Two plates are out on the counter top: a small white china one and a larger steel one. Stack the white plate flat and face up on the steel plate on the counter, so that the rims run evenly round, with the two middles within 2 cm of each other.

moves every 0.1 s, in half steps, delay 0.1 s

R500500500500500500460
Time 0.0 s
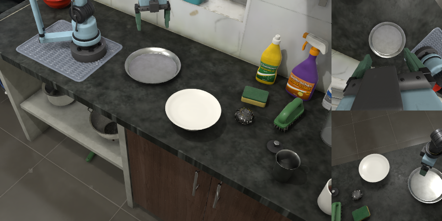C547 R490691531500600500402500482094

R501504488500500496460
R502508468503502488460
R503516440503502478460
R502524414504502468460
R503530398504504462469
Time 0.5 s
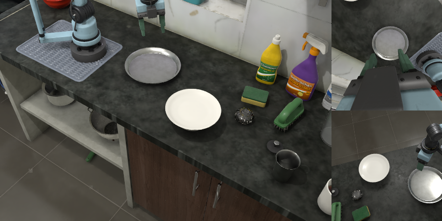C547 R491694520514599502402514483048

R501534394506504462500
R501538394504504464500
R499540394504504464500
R499542398504504464500
R499544398504502464500
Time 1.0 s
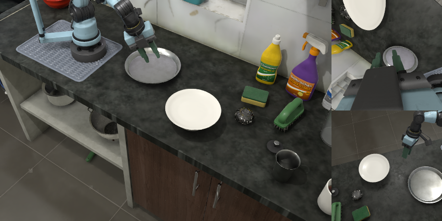C547 R491703494545589505412545488031

R501546402504502464500
R503548402504504462500
R504550410506504462500
R506552416506504460500
R509550430506504460500
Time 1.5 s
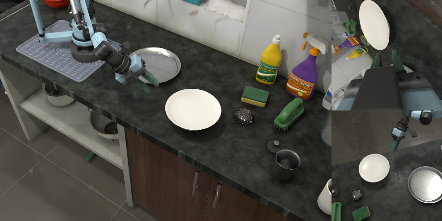C547 R491716470572569508432572492031

R511548442504504462500
R510540458504504468500
R509528474503502478500
R507514488503502488500
R504506496
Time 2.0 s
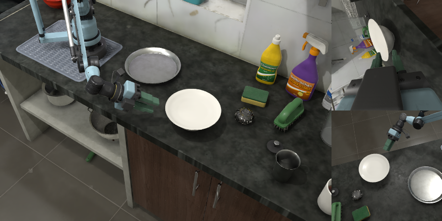C547 R494724461587549507451587496031

hold
R500500502500500500500
hold
R504502502500500498500
R522516505500500494500
R542528508500500490500
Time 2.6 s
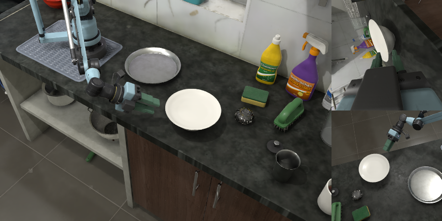C547 R495726461588547507453588496031

R552530511501500488500
R550526508500500490500
R540520506500500494500
R530514503500500496500
R516508503
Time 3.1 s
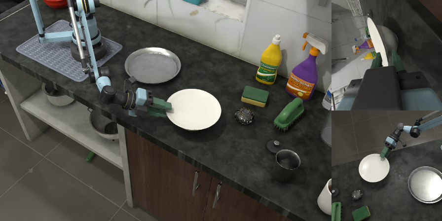C547 R506731463591541507459591497031

hold
R500500500
R500500500500500500468
hold
hold
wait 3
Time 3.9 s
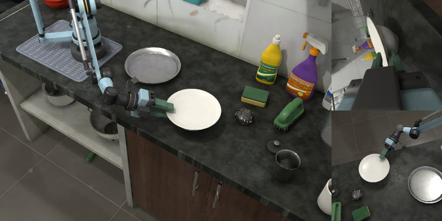C547 R507732463591540507460591497015

hold
R500498500
hold
hold
hold
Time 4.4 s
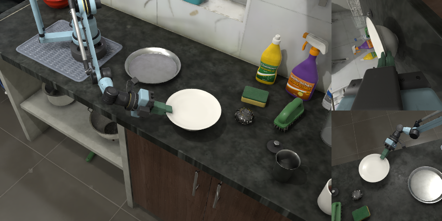C547 R507732463591541507459591497005

R500496500
R498486502
R496474510500498498500
R487456529500490498500
R475442555500482498500
R464446580500474500500
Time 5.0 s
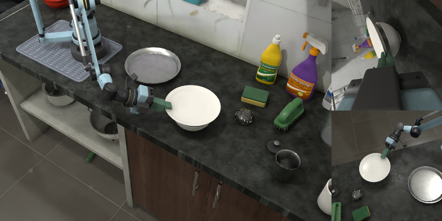C547 R505726467590542511458591495005

R455460598500468500500
R451476608500466502500
R449488610498466504500
R446498614498464506500
R444506613498464506500
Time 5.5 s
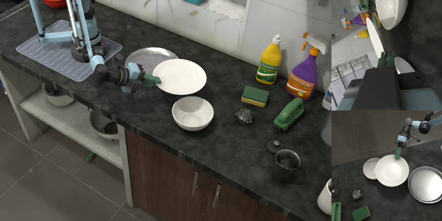C547 R494719492582546535458589482005

R445512611496464508500
R447516608494464508500
R447524606492466510500
R451528598492468510500
R462526574494476508500
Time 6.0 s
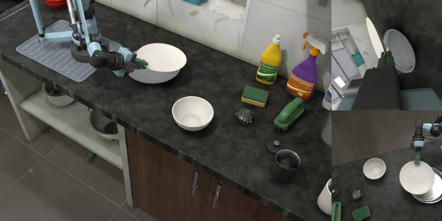C547 R481722517566554553459584466005

R474518547496482506500
R487510523
hold
hold
hold
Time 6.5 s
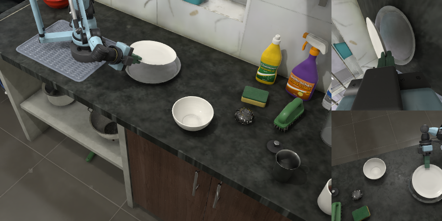C547 R476727528555559558459580456005

R500516500
R500534500
R500544500504500498500
R500542498
R500536500
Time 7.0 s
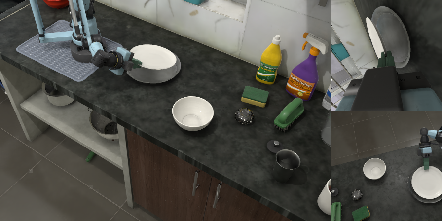C547 R476734528556559559460581457005

R500528500
R500522500
R500518500500500500514
R500510500500500498513
hold
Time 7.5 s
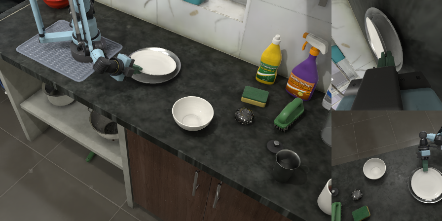C547 R476740528555559559459581457005

hold
R500500500500500502500
R500508502494500508500
R502518502487500513500
R504524502483500515500
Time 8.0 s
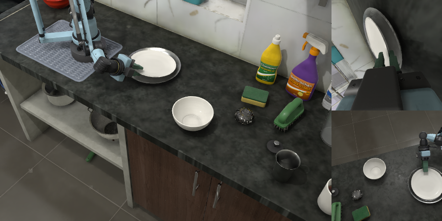C547 R476742529553563556456577454018

R504522502483500515500
R502518502485500513500
R500512502490500510500
R500506500
R500504500498500502500
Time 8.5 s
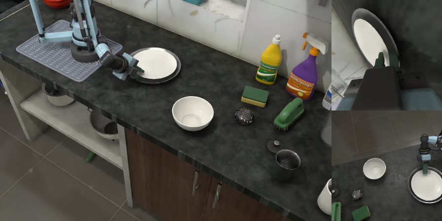C547 R476746529546574549449567446017

R500502500
hold
hold
R494490494
R487476487
R477452477
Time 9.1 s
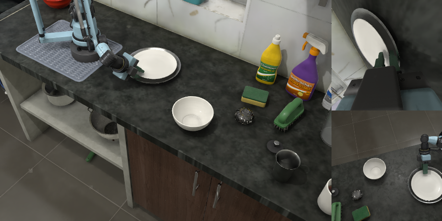C547 R476746529546574549449567446018

R471428469500500500540
R471406469500500500540
R475400475500500500540
R483412481500500498540
R489432489500500498540
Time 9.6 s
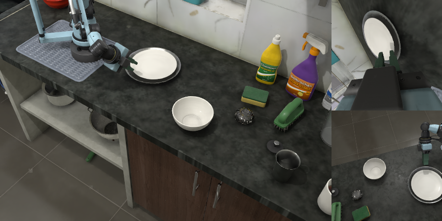C547 R470727522546574548449567446024

R494462496502500500540
R498486500502500500540
hold
hold
hold
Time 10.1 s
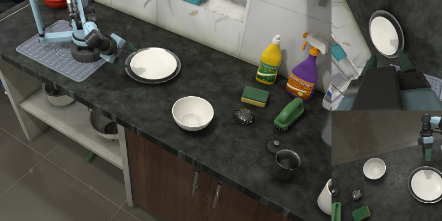C547 R468718521546574549449568446075

hold
hold
hold
hold
hold
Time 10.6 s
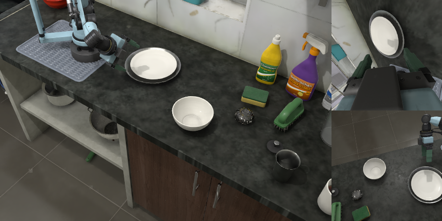C547 R468718521546574549449568446093

hold
hold
hold
hold
hold
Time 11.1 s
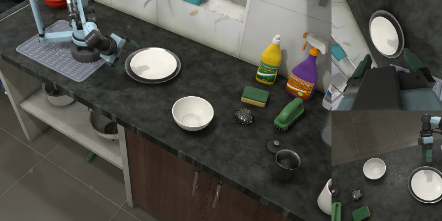C547 R468718521546574549449568446093

done
